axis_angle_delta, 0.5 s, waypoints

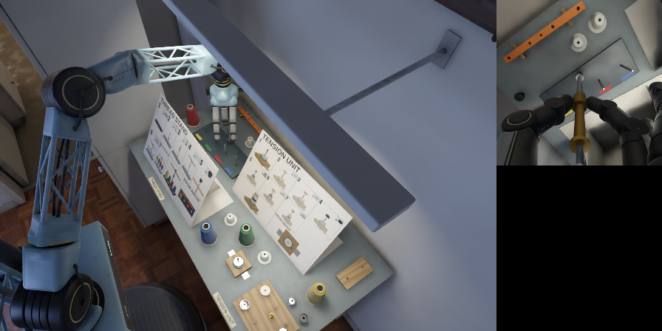R 715 461 1004, 1 0 -100, -46 -89 0, 16, tips 0 -20 176, 30 105 171, 0 19 178, -30 105 171. Base. Camera 419 -375 1982, 23 51 -83, 90 -44 -2

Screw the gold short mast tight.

position: 0.0 0.0 0.1; rotation: -0.01 0.00 1.00 9.3; gripper: 2.1; thumb: 0.0 -0.3 0.0; index: 0.0 0.1 0.0; middle: 0.0 0.3 0.0; ring: 0.0 0.1 -0.1
base: 0.0 0.0 0.0
